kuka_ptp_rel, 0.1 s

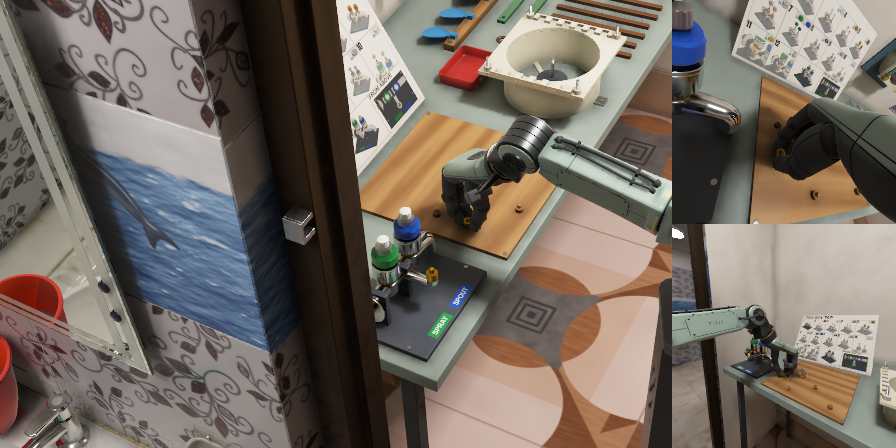R joints -63 -6 104 -14 -64 23, 312 401 20, 0 0 -100, 74 67 0, 10, tips 19 41 149, 31 69 150, 9 70 150, -13 48 77. Torso joints 789. Camera -1084 283 1347, 71 18 -68, 15 -98 -10

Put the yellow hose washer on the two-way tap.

PTP_REL {A1 -0.01, A2 -0.03, A3 0.72, A4 0.07, A5 -0.66, A6 -0.17}
GRIP(0.0)
